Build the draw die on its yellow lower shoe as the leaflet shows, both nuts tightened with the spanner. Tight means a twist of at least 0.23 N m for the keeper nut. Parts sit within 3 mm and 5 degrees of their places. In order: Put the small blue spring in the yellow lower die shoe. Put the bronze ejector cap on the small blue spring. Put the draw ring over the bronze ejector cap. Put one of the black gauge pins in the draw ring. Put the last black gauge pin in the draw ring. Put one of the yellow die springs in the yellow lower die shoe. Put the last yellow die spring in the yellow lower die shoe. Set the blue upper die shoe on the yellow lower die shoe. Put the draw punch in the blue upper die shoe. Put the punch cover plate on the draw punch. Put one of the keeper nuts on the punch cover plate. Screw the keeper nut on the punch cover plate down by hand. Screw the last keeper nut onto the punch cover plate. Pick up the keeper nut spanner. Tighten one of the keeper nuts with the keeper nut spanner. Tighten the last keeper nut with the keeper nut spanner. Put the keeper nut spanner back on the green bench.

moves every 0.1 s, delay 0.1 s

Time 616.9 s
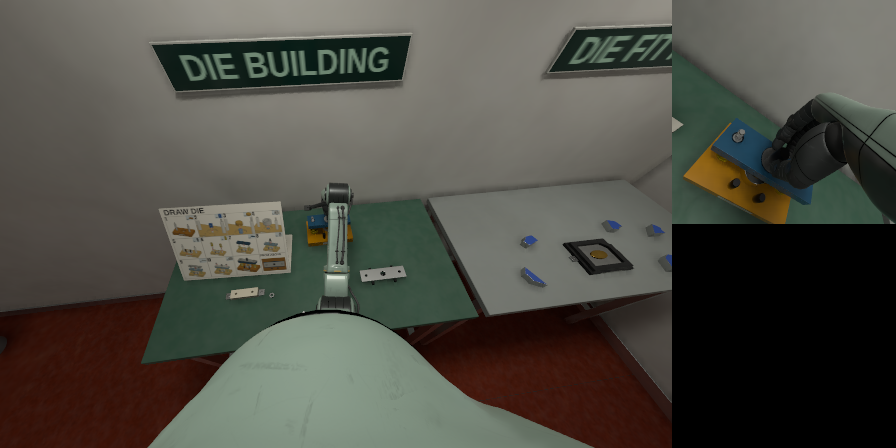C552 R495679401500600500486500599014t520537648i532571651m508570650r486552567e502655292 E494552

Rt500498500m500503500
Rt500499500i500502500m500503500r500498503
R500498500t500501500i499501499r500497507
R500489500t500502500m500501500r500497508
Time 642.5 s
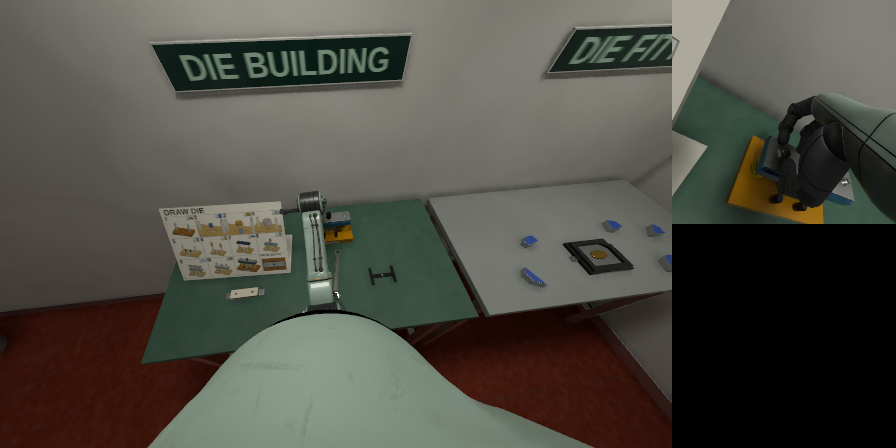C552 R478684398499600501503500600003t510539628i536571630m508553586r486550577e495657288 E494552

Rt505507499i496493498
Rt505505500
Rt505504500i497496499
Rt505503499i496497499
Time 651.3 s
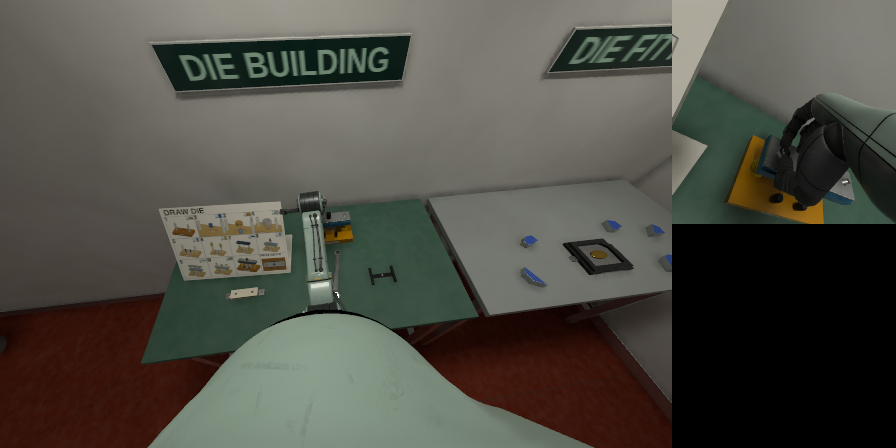C552 R478685398499600500503500600003t519540629i526570630m508553586r486550577e495657288 E494552

Rt503499500i499501500
Rt502497499i499504499
hold
Rt497498499i502503499
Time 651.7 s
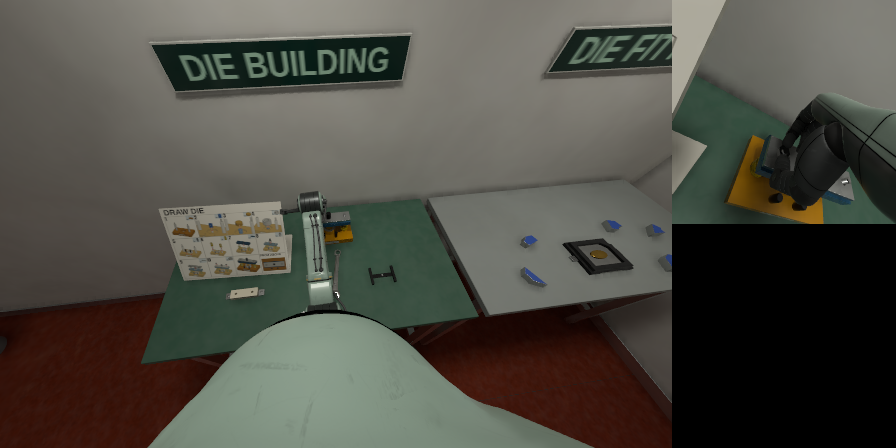C552 R478685398499600501503499600007t524537628i524573630m508553586r486550577e495657288 E494552

Rt491500500i507500500
Rt487502501i511497500
Rt489504501i511495500
Rt495505500i505494500
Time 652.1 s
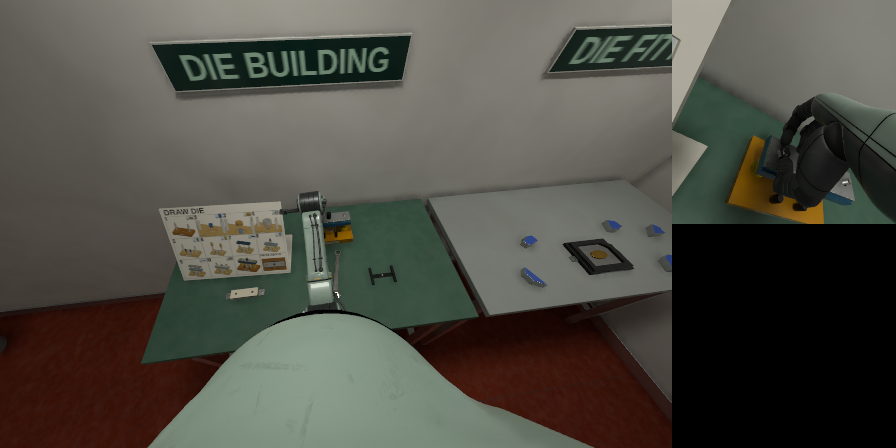C552 R478685398499600501503499600006t513538628i533573630m508553586r486550577e495657288 E494552

Rt501506499i499494499
Rt505507499i496493499
Rt505505499i496495498
Rt505504499
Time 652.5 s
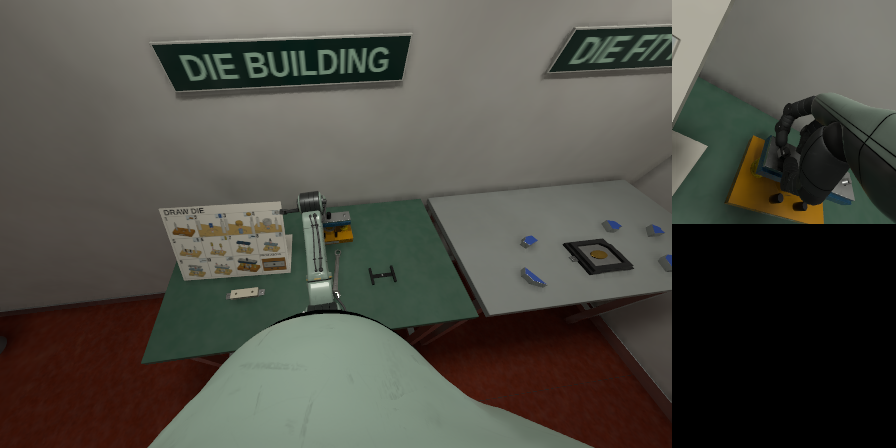C552 R478684398499600501503499600000t511543628i535567630m508553586r486550577e495657288 E494552

Rt505503499i496496498
Rt506503499i496497498
Rt507503498i495497497
Rt508503498i495497497
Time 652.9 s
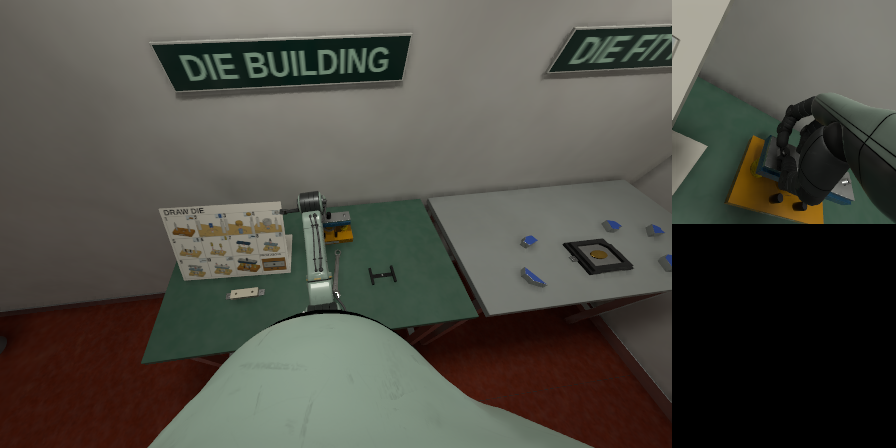C552 R478684398499600501503499600000t514541629i532569631m508553586r486550577e495657288 E494552

Rt508503497i495497497
Rt507504498i496496498
Rt506505498
Rt503500500i499500500
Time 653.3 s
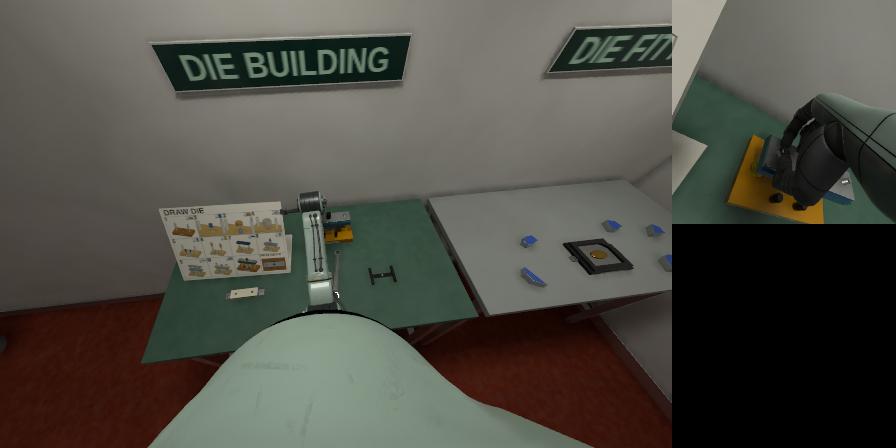C552 R478685398499600500503500600003t522539628i525571631m508553586r486550577e495657288 E494552

Rt502498499i499503499
R499500500t501497499i499505499
Rt499498499i501503499
Rt494499500i506501500
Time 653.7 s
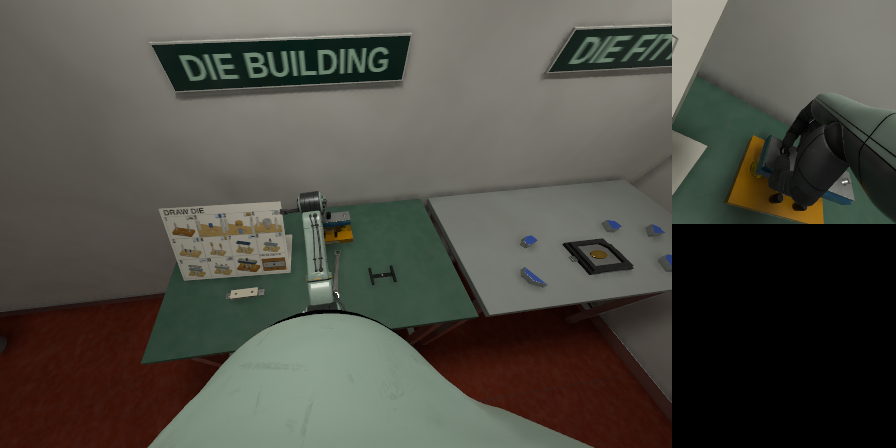C552 R478685398499600501503499600008t524537628i524574630m508553586r486550577e495657288 E494552

Rt489501501i510497500
Rt488504501i511495500
Rt492505500i507495500
Rt498506499i501494499
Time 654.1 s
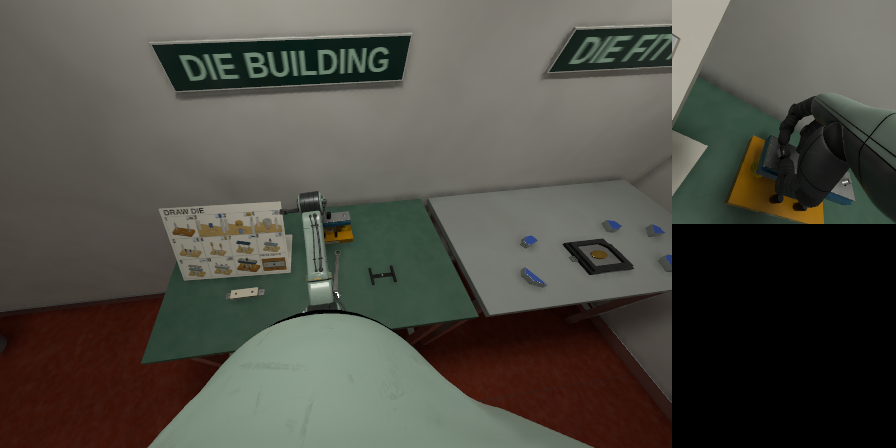C552 R478685398499600501503500600004t512539628i535571630m508553586r486550577e495657288 E494552

Rt503507499i496494499
Rt505507499i495493498
Rt505504499i496496498
Rt505503499
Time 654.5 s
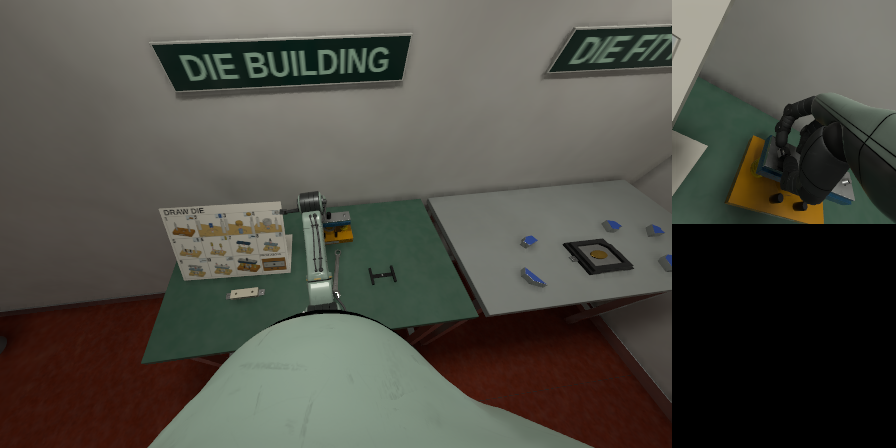C552 R478685398499600501503499600000t511543629i534567630m508553586r486550577e495657288 E494552

Rt506503498i496496497
Rt507503498i496497497
Rt507503498i495497497
Rt508503498i495497498
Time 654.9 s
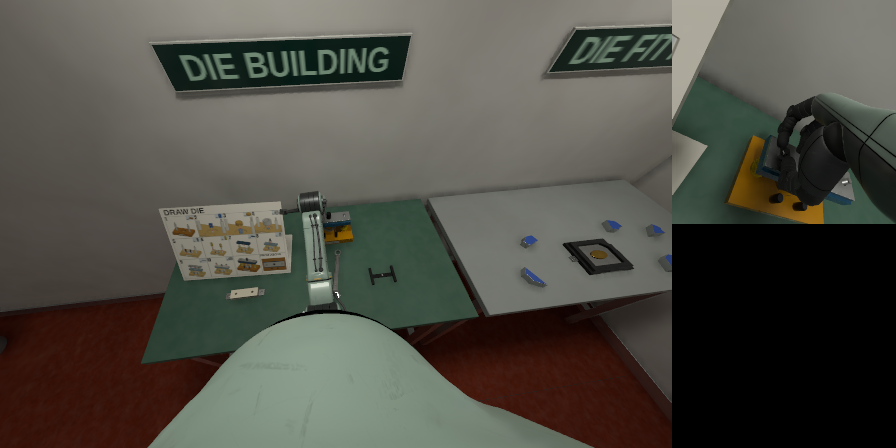C552 R478685398499600500503500600001t515541629i532569630m508553586r486550577e495657288 E494552

Rt507504498i495496498
Rt507504498i497496498
hold
Rt502499499i499501499
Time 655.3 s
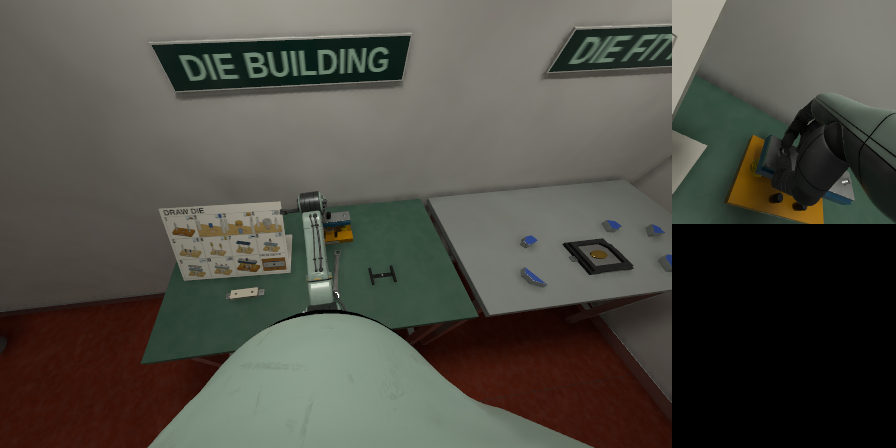C552 R478685398499600500503500600003t522539629i525571631m508553586r486550577e495657288 E494552

Rt501497499i499504499
Ri499504499
Rt496499500i503503500
Rt490500500i508499500
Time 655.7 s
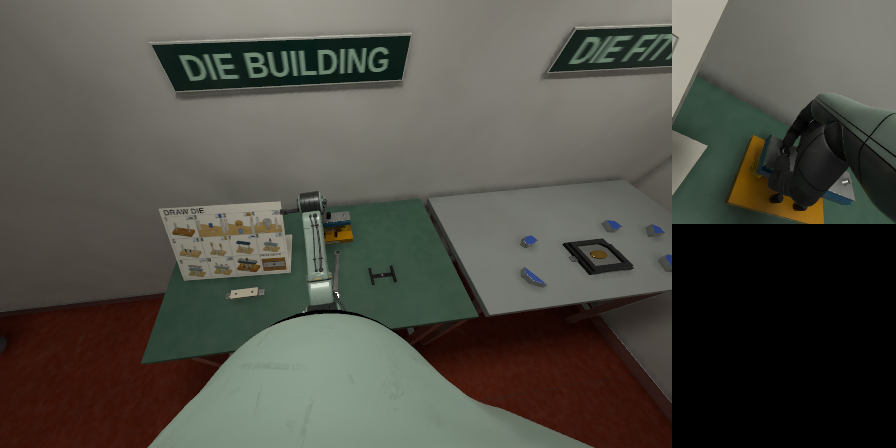C552 R478685398499600501503500600007t524537628i524574630m508553586r486550577e495657288 E494552

Rt487503501i512496500
Rt490504501i509495500
Rt496505500i504495499
Rt502506499i498494499
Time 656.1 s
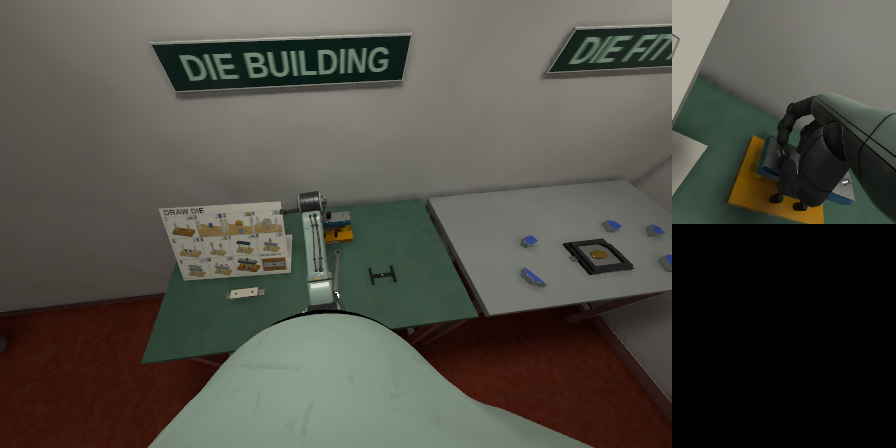C552 R478685398499600501503499600003t510540629i536571630m508553586r486550577e495657288 E494552

Rt505507498i496493498
Rt505505499i496495499
Rt505504499
Rt505504499i496496498
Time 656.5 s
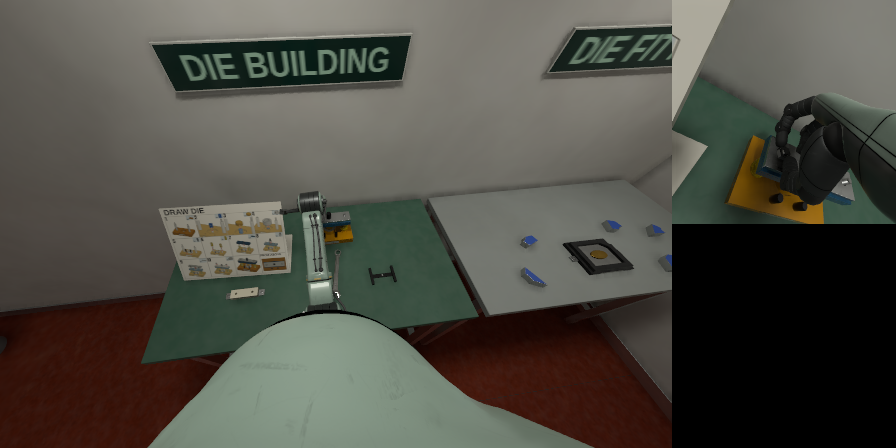C552 R478684398499600501503499600000t512543629i534568630m508553586r486550577e495657288 E494552

Rt506503498i495497497
Rt507503498i495497497
Rt508503498i495496497
Rt508504498i496496498
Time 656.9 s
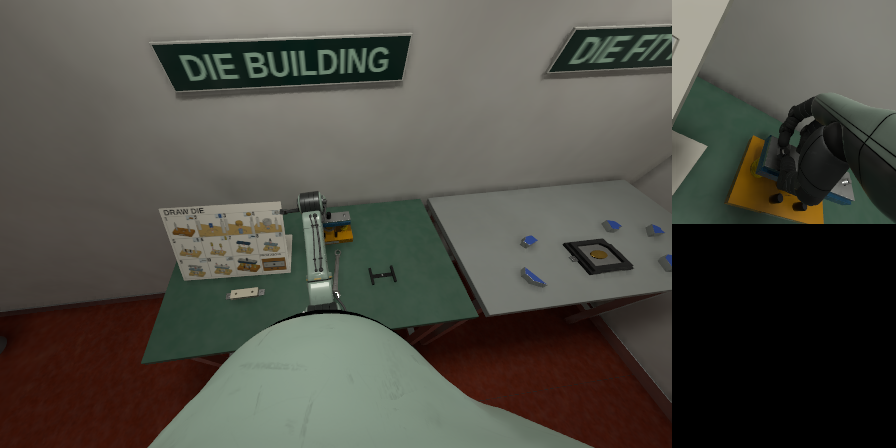C552 R478685398499600501503499600001t516541629i530570631m508553586r486550577e495657288 E494552

Rt507504498i496496498
hold
Rt503499499i499500499
R499500500t502498499i500503499
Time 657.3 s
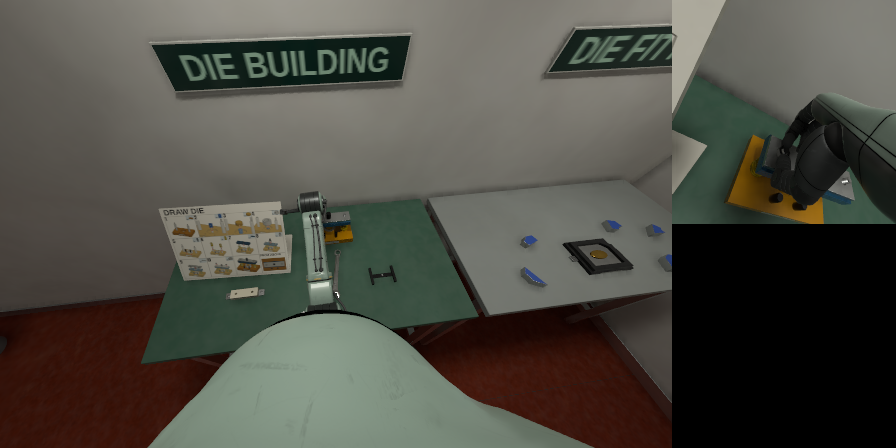C552 R478685398499600500503500600003t523539629i524571631m508553586r486550577e495657288 E494552

Rt502497499i500504499
Rt498498500i501503500
Rt492499500i506501500
Rt487502500i510497500
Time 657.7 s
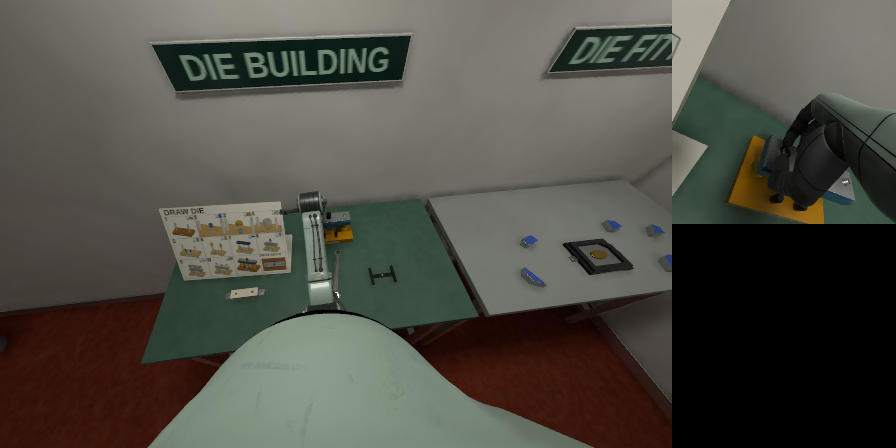C552 R478685398499600501503499600008t523536628i525575630m508553586r486550577e495657288 E494552

Rt488504500i511495500
Rt493505500i506495499
Rt500506500i500494499
Rt504507499i496493498
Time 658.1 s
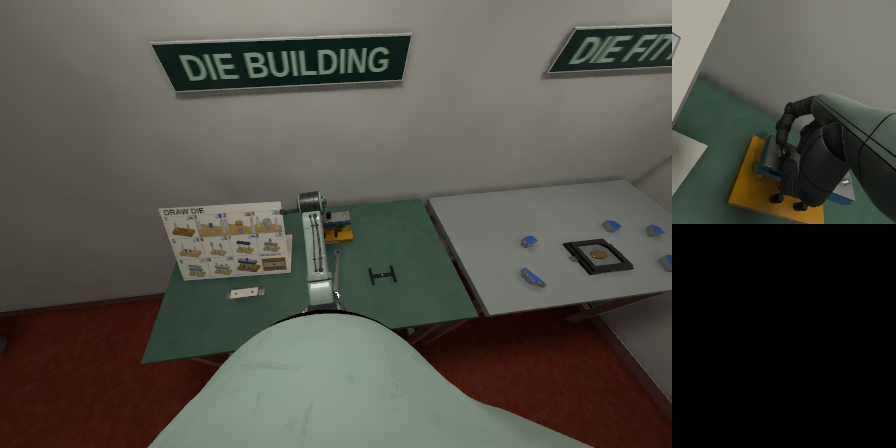C552 R478685398499600501503500600002t510541628i536570630m508553586r486550577e495657288 E494552

Rt505507499i496494499
Rt505504499
Rt505503499i496496498
Rt506503498i495497497
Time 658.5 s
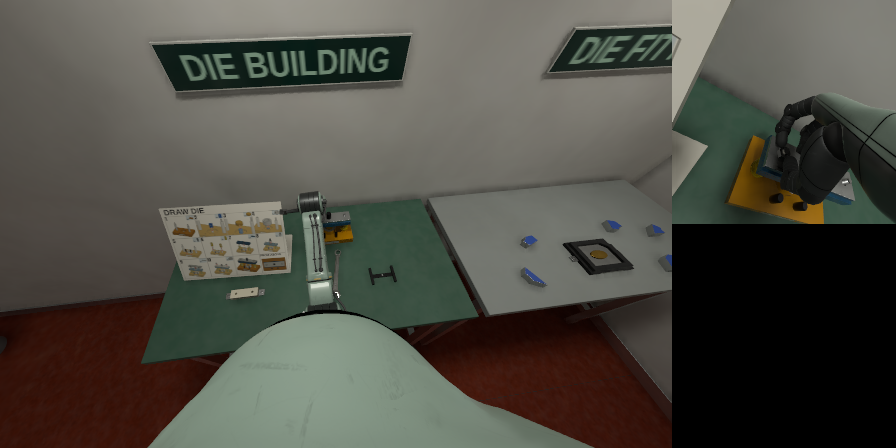C552 R478685398499600501503499600000t512543629i534567631m508553586r486550577e495657288 E494552

Rt507502498i495497497
Rt508503498i495497497
Rt508503498i496497497
Rt507504498i496496498
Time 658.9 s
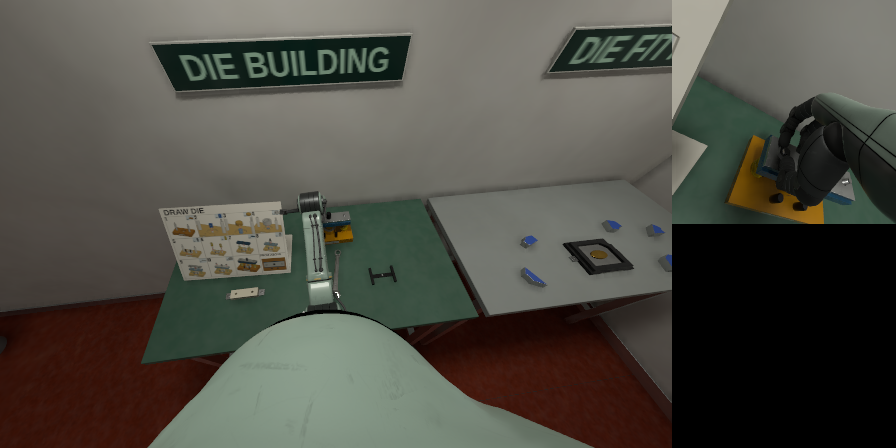C552 R478685398499600500503500600002t517541629i529570631m508553586r486550577e495657288 E494552

Rt506504498
hold
Rt502498499i499502499
Rt502497499i499505499
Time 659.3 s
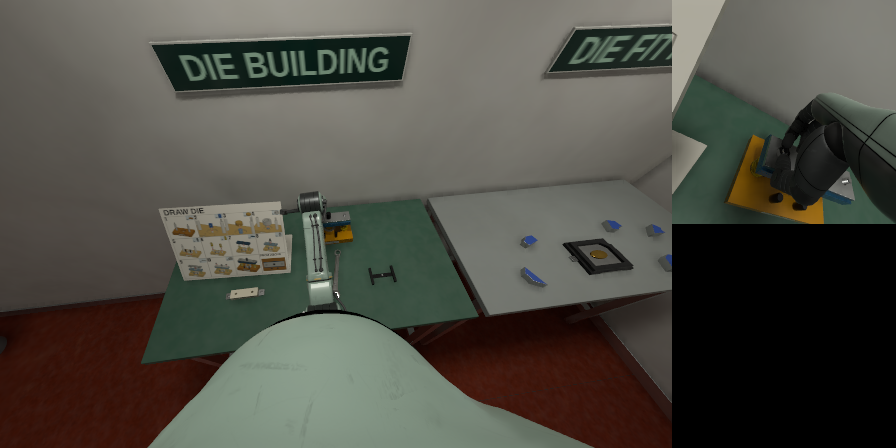C552 R478685398499600500503500600003t523539629i525571631m508553586r486550577e495657288 E494552

Rt500497499i500504499
Rt495499500i504502500
Rt489501501i509498500
Rt487503501i511496500
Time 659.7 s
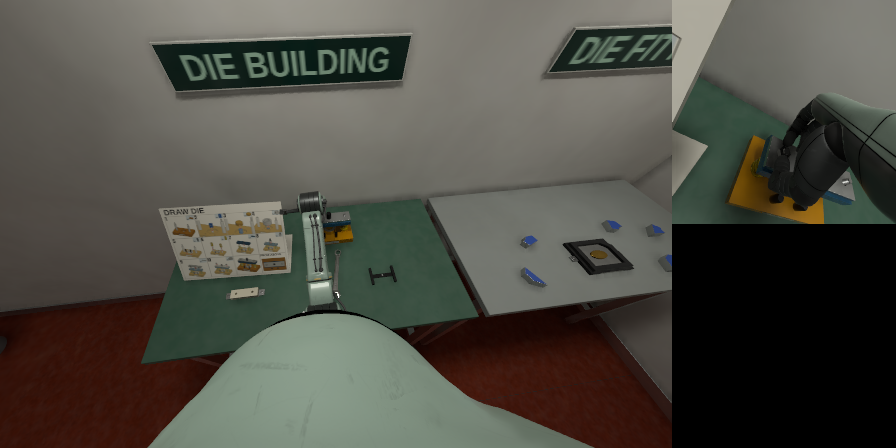C552 R478685398499600501503499600008t521537628i527575630m508553586r486550577e495657288 E494552

Rt491504500i508495500
Rt497505499i502494499
Rt503507499i498493499
Rt505507499i496493498
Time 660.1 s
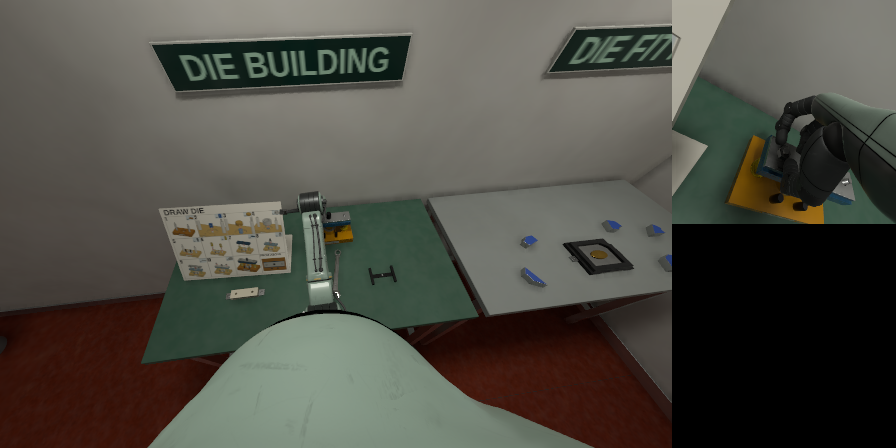C552 R478685398499600501503499600000t510541628i535568630m508553586r486550577e495657288 E494552

Rt505505500
Rt505504499i496496498
R500501500t506503499
Rt507503498i495497497
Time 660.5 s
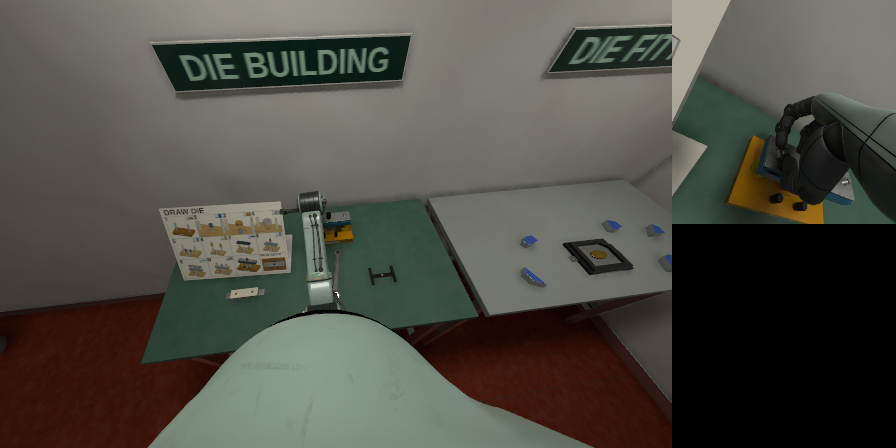C552 R478684398499600501503499600000t512542629i534568631m508553586r486550577e495657288 E494552

Rt508503497i495497497
Rt508503497i494497497
Rt508504497i495496497
hold
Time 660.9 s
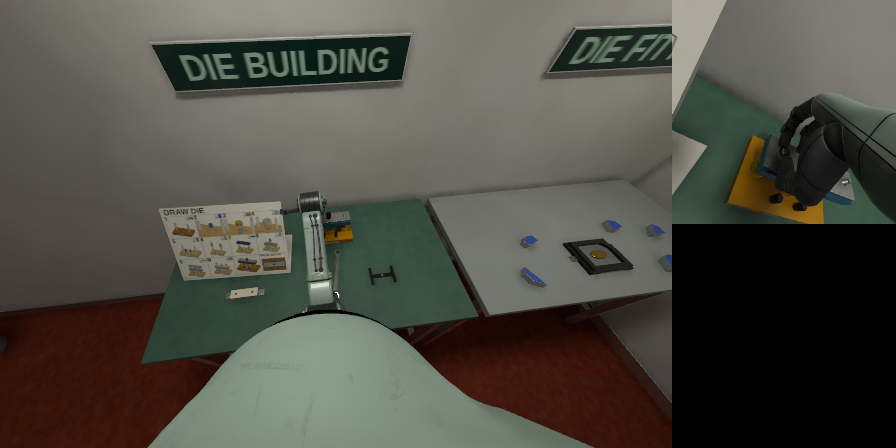C552 R478685398499600501503499600003t519540629i527571630m508553586r486550577e495657288 E494552

Rt505505498i499495498
Rt502499500i499500500
Rt502498500i499504500
Rt501497500
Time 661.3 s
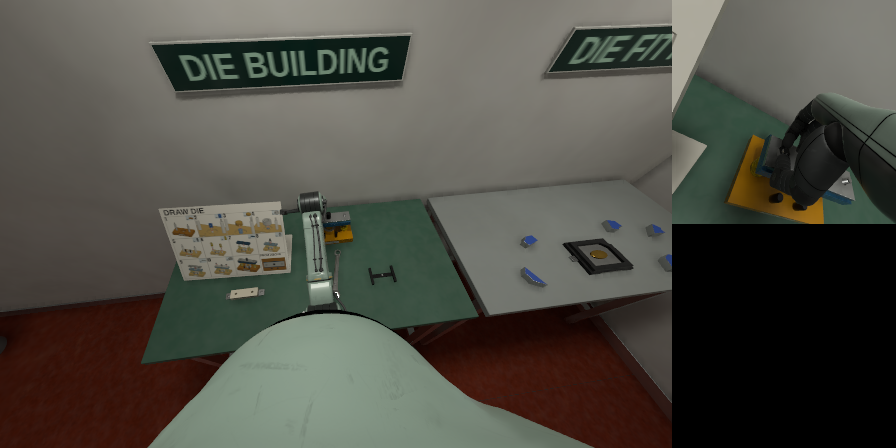C552 R478685398499600501503500600005t523539628i524571631m508553586r486550577e495657288 E494552

Rt497498500i502503500
Rt491500500i507500500
Rt487502500i511497499
Rt488504500i510495499
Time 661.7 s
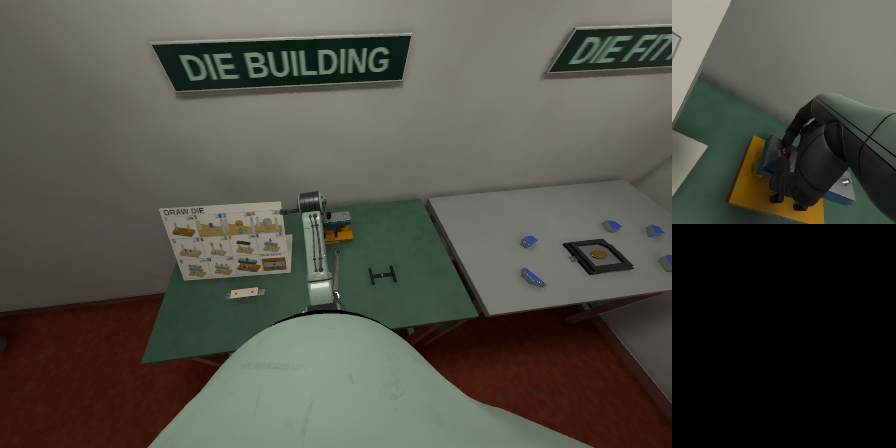C552 R478685398499600501503500600008t518537628i529575631m508553586r486550577e495657288 E494552

Rt495505500i505494499
Rt501506499i499494499
Rt505507499i496493499
Rt506505499i496495499
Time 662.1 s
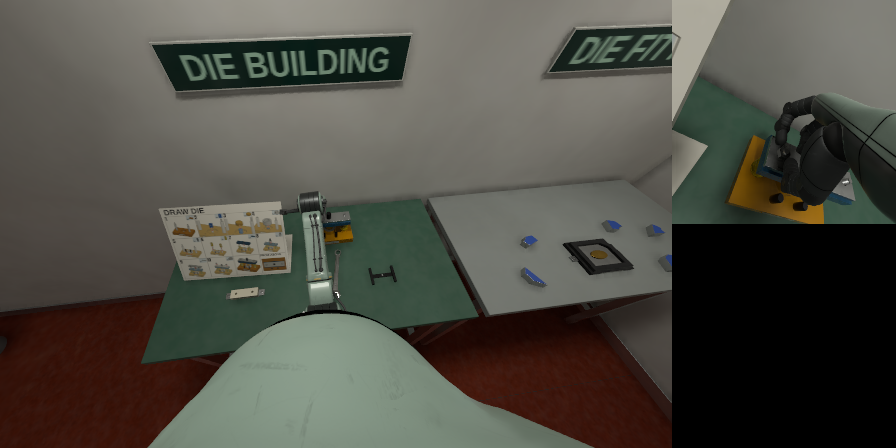C552 R478685398499600501503500600000t511542628i535568629m508553586r486550577e495657288 E494552

hold
Ri496496498
Rt506503498i496496497
Rt507503497i495497497
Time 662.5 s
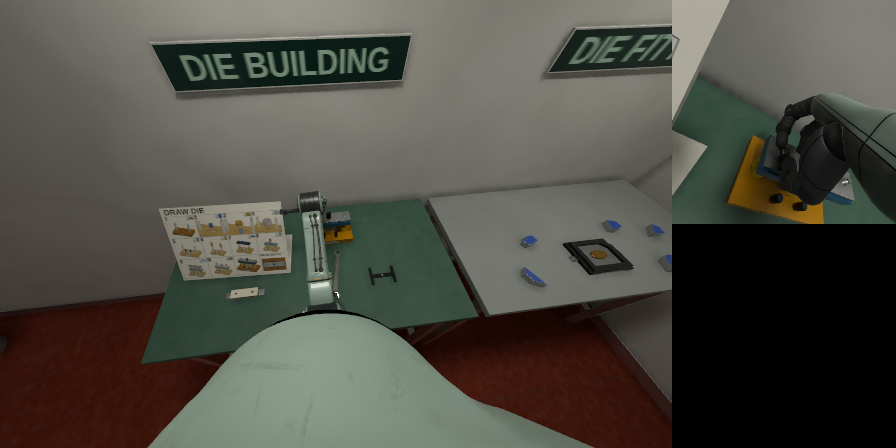C552 R478685398499600501503499600000t513542629i533568631m508553586r486550577e495657288 E494552

Rt508503497i495497497
Rt508504497i495496497
Rt507504498i496496498
hold
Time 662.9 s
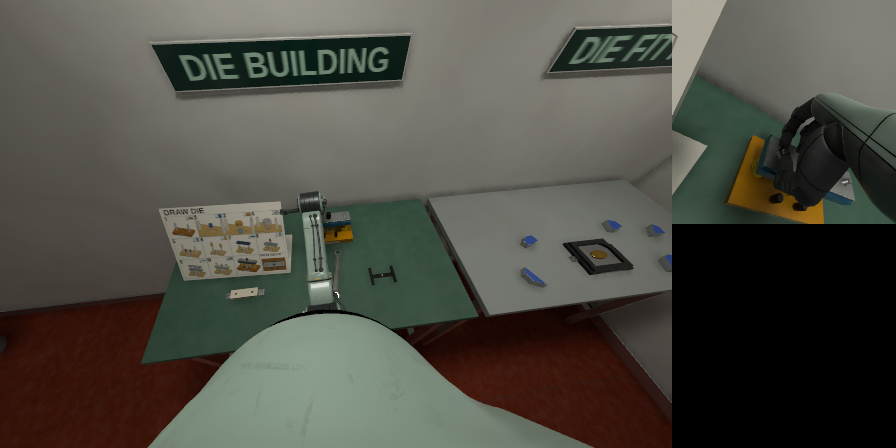C552 R478685398499600500503500600003t520540628i527571631m508553586r486550577e495657288 E494552

Rt502500500i498500500
Rt502498500i499503500
Rt502497499i499505499
Rt499498499i501504499
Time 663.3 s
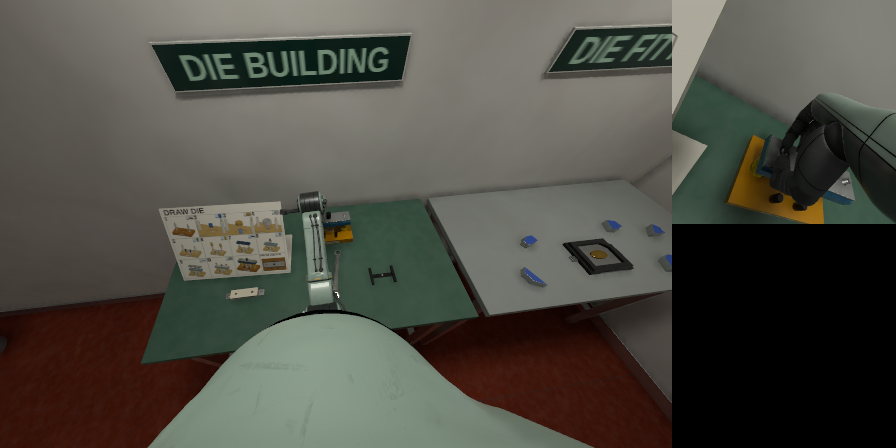C552 R478685398499600501503500600006t523538628i524572631m508553586r486550577e495657288 E494552

Rt493499500i505501500
Rt488501500i510497500
Rt487503501i511495500
R500500500t492505500i507495499
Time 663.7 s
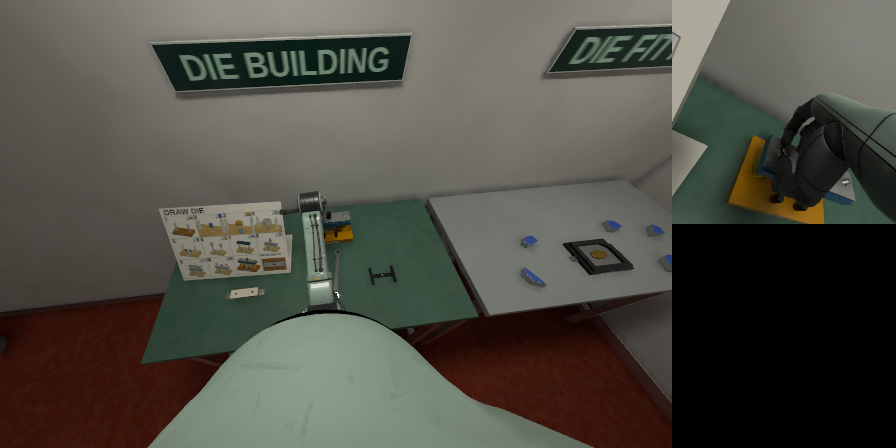C552 R478685398499600500503500600007t515537628i532573630m508553586r486550577e495657288 E494552

Rt499506500i501494499
Rt504507499i497493499
Rt505507499i495493499
Rt505504499i497496499
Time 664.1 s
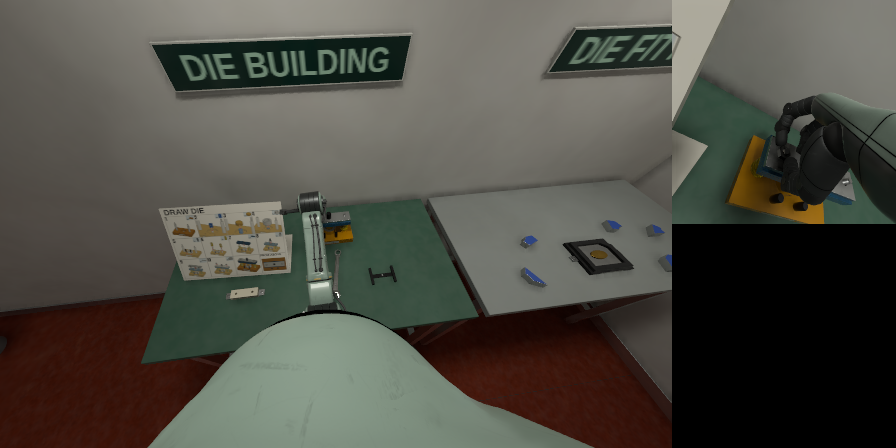C552 R478685398499600501503499600000t511543628i535567630m508553586r486550577e495657288 E494552

Rt505504499i496497498
Rt506503498
Rt507503498i496497498
Rt507503497i495497497
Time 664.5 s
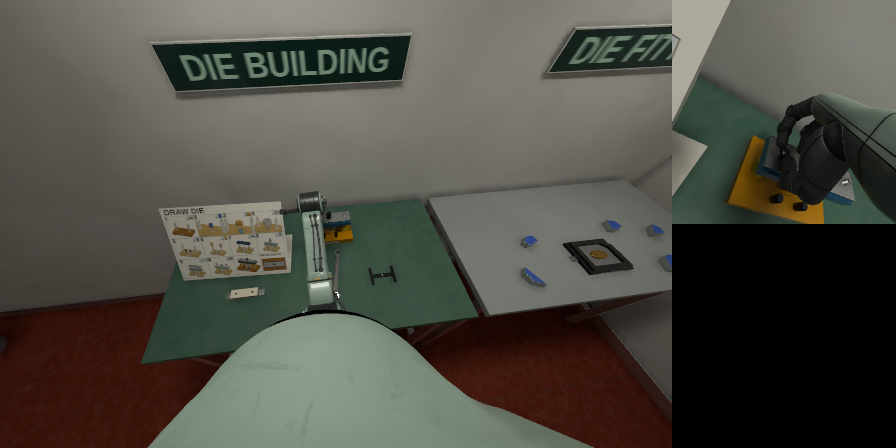C552 R478685398499600501503499600000t514542629i532569631m508553586r486550577e495657288 E494552

Rt508503497i495497497
Rt507504497i495496497
Rt506504498i497496498
Rt505505498
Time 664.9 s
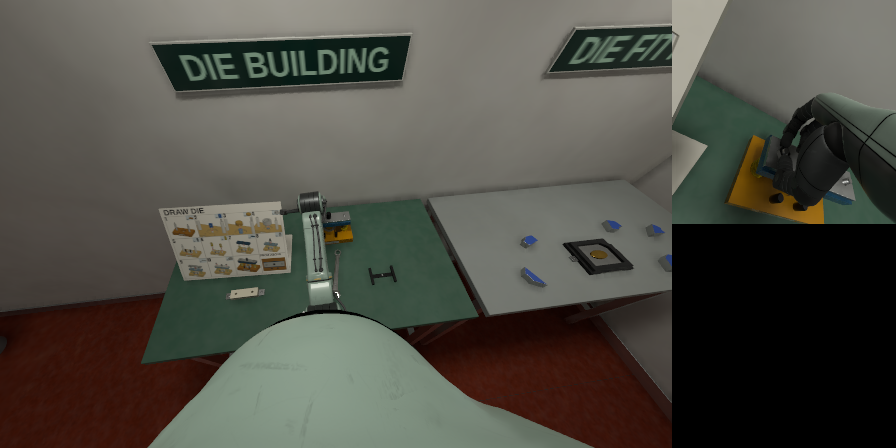C552 R478685398499600501503499600003t521540628i526571630m508553586r486550577e495657288 E494552

Rt502499500i499501500
Rt502497500i499504500
Rt500497500
Rt496498499i504503499
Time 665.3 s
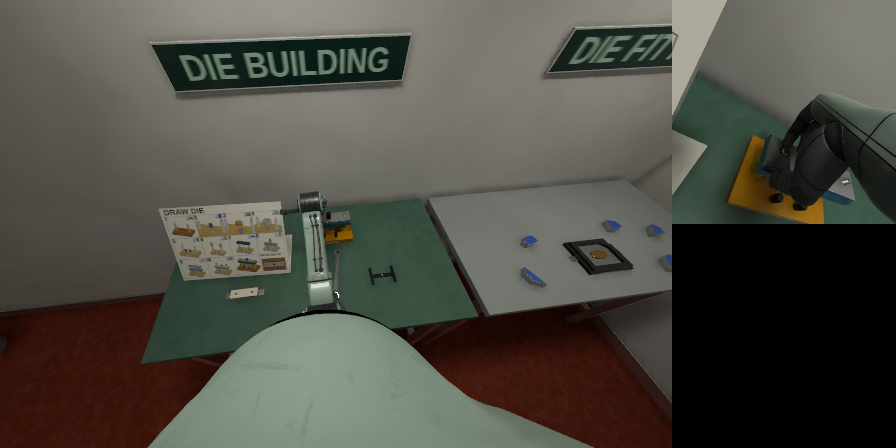C552 R478685398499600501503500600007t524537628i524573630m508553586r486550577e495657288 E494552

Rt490500500i509499500
Rt487503500i511496500
Rt490505500i509495500
Rt496505500i503495499
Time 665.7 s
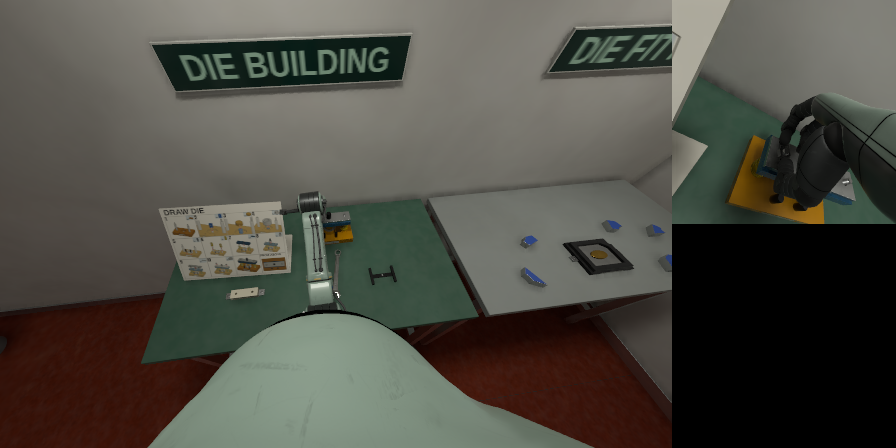C552 R478685398499600501503500600007t515537628i532573630m508553586r486550577e495657288 E494552

Rt502506499i498494498
Rt505507499i496493498
Rt505505499i496495499
Rt505504499
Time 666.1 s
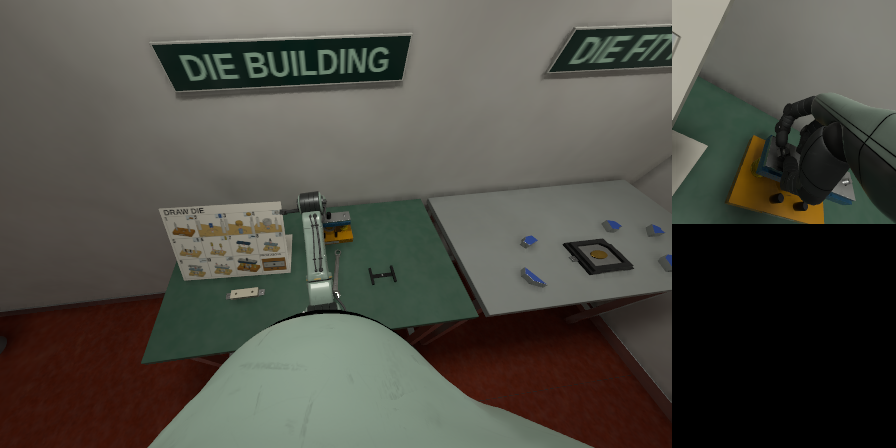C552 R478685398499600501503499600000t511543628i535567629m508553586r486550577e495657288 E494552

R500501500t505503498i496497498
Rt506503498i496497498
Rt507503498i495497498
Rt508503498i495497498
